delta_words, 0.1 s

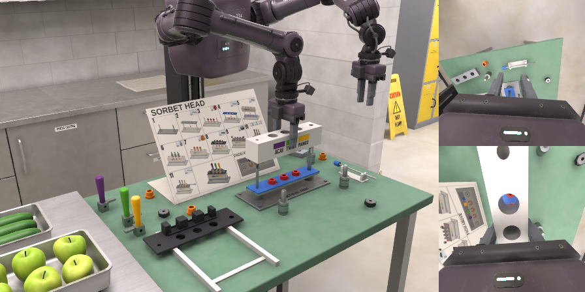R 188 436 1184, 0 100 0, 57 0 -82, 56. L 465 352 1319, 0 100 0, 34 0 -94, 36. Base. Camera 604, -1 36 93, 100 2 0

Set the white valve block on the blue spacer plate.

R right 1 down 4 away 1 tipaway 0 close 14 L up 1 away 1 tipaway 0 B500500500
